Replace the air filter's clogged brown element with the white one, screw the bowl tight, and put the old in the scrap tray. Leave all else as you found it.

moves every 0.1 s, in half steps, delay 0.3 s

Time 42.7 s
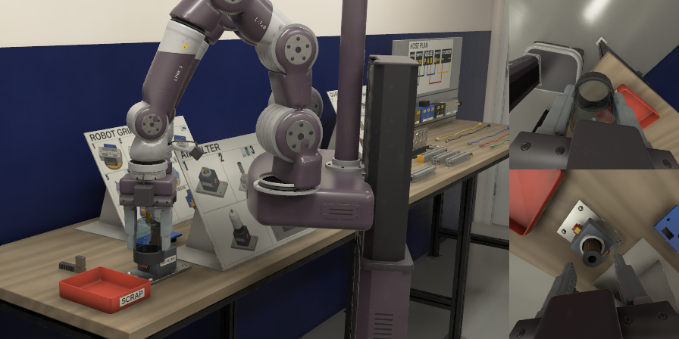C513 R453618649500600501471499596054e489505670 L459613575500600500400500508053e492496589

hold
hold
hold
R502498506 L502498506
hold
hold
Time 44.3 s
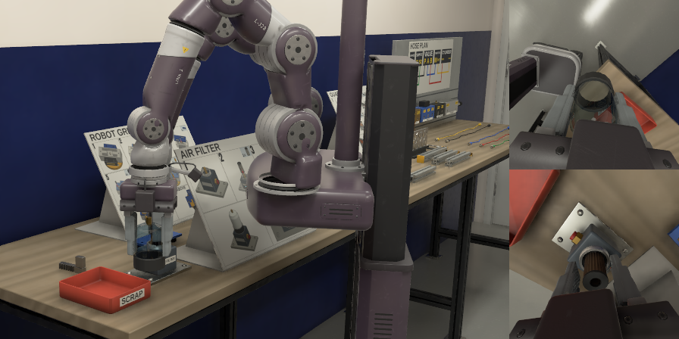C513 R453631648500600501472499596045e483513666 L459614573500600499400500505053e491496587

R503498501500500500476
hold
hold
hold
hold
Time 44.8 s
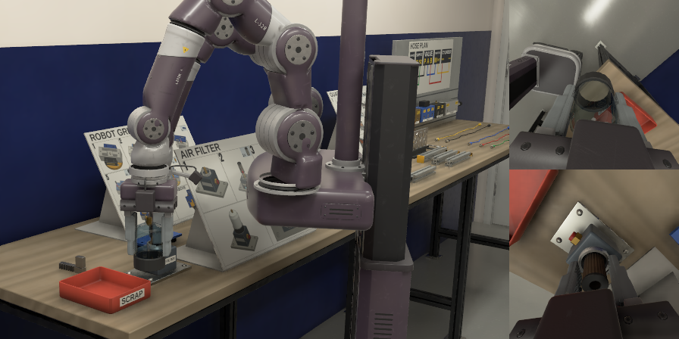C513 R453632648500600501472499596029e483514666 L459614573500600499400500505053e491496587

R501498502501500502492
hold
R503498501498500501500
hold
hold
R501480502
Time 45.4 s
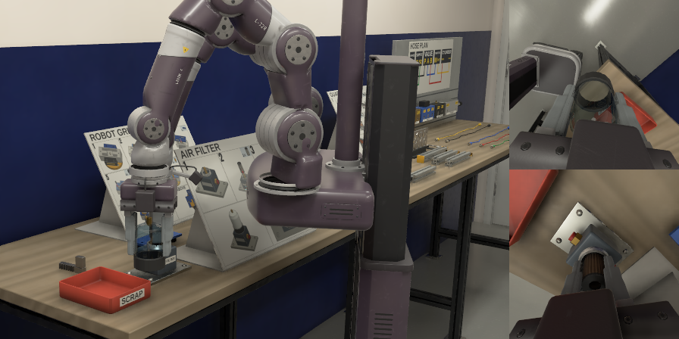C513 R453632648500600501472499596028e483514666 L459614573500600499400500505053e491496587

R500460500
R499442498
R494432489
R485430469500498500500
R474440450502496499500
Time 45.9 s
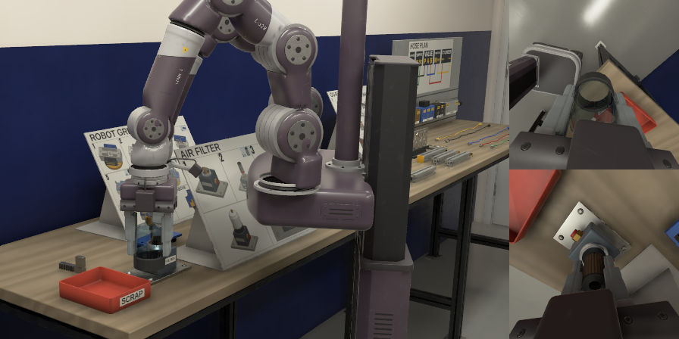C513 R453626648500600501472499596028e485512667 L459614573500600499400500505053e491496587

R463460430
R455488420500498500500
R453516419498496501500
R452538424498496501500
R457556432
